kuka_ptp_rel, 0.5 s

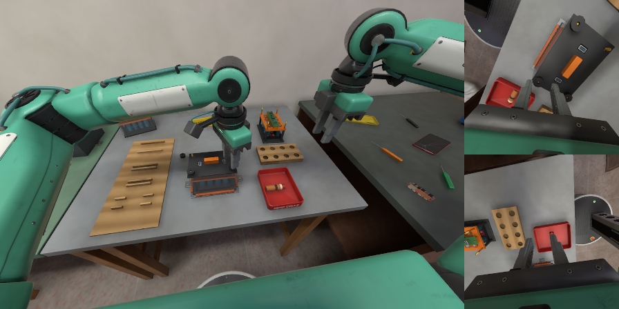R joints 129 63 -103 122 -63 100 -31, 429 -298 205, 0 0 -100, -100 0 0, 31. L joints 98 12 -78 109 101 -100 -151, 431 -53 142, 1 0 -100, 93 36 1, 34. Torso joints 523. Base. Head -8 45. Camera 136 -14 456, 70 -10 -71, -14 -99 0

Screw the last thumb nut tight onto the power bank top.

R: PTP_REL {A1 -0.06, A2 0.11, A3 -0.05, A4 0.04, A5 -0.10, A6 -0.05, A7 -0.08}
L: PTP_REL {A1 2.14, A2 10.26, A3 -4.51, A4 -3.82, A5 0.45, A6 1.57, A7 35.33}
